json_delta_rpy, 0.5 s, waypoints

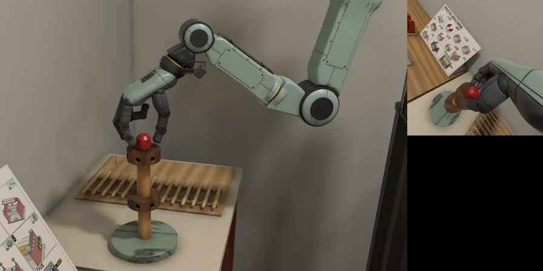R 551 200 293, 0 -1 -100, 91 41 0, 40, tips 19 26 149, 31 85 150, 8 86 150, -13 48 79. Camera 246 1213 712, 15 -92 -36, -98 -17 3

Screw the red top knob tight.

{"arm": {"position": {"x": -0.1, "y": 0.4, "z": -0.3}, "rotation": {"roll": 0.5, "pitch": 0.1, "yaw": 44.5}, "thumb": {"thumb_x": 0.2, "thumb_y": -0.6, "thumb_z": 0.0}, "index": {"index_x": 0.0, "index_y": 0.2, "index_z": 0.0}, "middle": {"middle_x": 0.0, "middle_y": 0.1, "middle_z": 0.0}, "ring": {"ring_x": 0.0, "ring_y": 0.0, "ring_z": 0.1}}}
